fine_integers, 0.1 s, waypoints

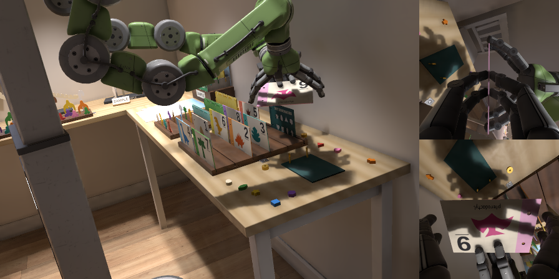R 501 -237 182, 29 28 -92, -70 71 0, 126, tips 18 -94 133, 18 94 133, -18 94 133, -18 -94 133. L 528 -210 208, -37 -85 -38, -28 -28 92, 0, tips 18 5 146, 18 -7 146, -18 -6 146, -18 6 146. Base. Camera -174 -1024 454, 44 83 -34, 85 -51 -16
50057,-23745,18244,-10410,25492,2147,12610,1842,-9395,13320,1842,9422,13343,-1842,9423,13343,-1842,-9422,13343,52833,-21046,20767,18847,-5406,-1760,0,1843,525,14609,1842,-700,14612,-1842,-640,14625,-1842,594,14596,0,0,0

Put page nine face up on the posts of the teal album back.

50073,-23822,18220,-10411,25507,2144,12610,1842,-9412,13309,1842,9406,13311,-1842,9407,13311,-1842,-9403,13313,52883,-20873,20694,18842,-5614,-1746,0,1842,-897,13843,1842,1294,13545,-1842,1362,13532,-1842,-1375,13506,-8,-18,0
